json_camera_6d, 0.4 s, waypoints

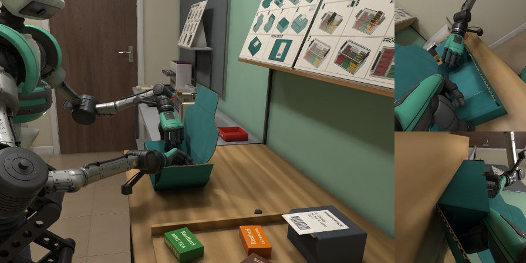R -28 143 1038, 77 50 40, -22 -37 90, 0, tips 12 41 122, 19 52 125, 4 54 125, -13 55 122, -30 50 109. L -107 65 1203, -1 98 20, -38 -19 91, 33, tips 15 3 124, 20 -43 117, 5 -47 117, -11 -43 111, -23 -47 103. Base. Camera 459, 3 -96 -28
{"right": {"position": [-0.028, 0.143, 1.038], "rotation": [-0.599, 0.781, 0.175, -0.221, -0.372, 0.902], "gripper": 0.000, "thumb": [0.012, 0.041, 0.122], "index": [0.019, 0.052, 0.125], "middle": [0.004, 0.054, 0.125], "ring": [-0.013, 0.055, 0.122], "little": [-0.030, 0.050, 0.109]}, "left": {"position": [-0.107, 0.065, 1.203], "rotation": [-0.926, 0.062, -0.372, -0.377, -0.186, 0.907], "gripper": 0.033, "thumb": [0.015, 0.003, 0.124], "index": [0.020, -0.043, 0.117], "middle": [0.005, -0.047, 0.117], "ring": [-0.011, -0.043, 0.111], "little": [-0.023, -0.047, 0.103]}, "base": [0.000, 0.000, 0.000]}

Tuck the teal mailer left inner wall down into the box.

{"right": {"position": [-0.027, 0.153, 1.040], "rotation": [-0.600, 0.781, 0.175, -0.221, -0.371, 0.902], "gripper": 0.000, "thumb": [0.018, 0.066, 0.111], "index": [0.020, 0.036, 0.117], "middle": [0.004, 0.046, 0.121], "ring": [-0.012, 0.052, 0.121], "little": [-0.026, 0.050, 0.109]}, "left": {"position": [-0.105, 0.068, 1.199], "rotation": [-0.925, 0.045, -0.377, -0.379, -0.191, 0.906], "gripper": 0.017, "thumb": [0.016, -0.005, 0.125], "index": [0.020, -0.040, 0.118], "middle": [0.005, -0.041, 0.114], "ring": [-0.011, -0.044, 0.114], "little": [-0.023, -0.047, 0.103]}, "base": [0.000, 0.000, 0.000]}
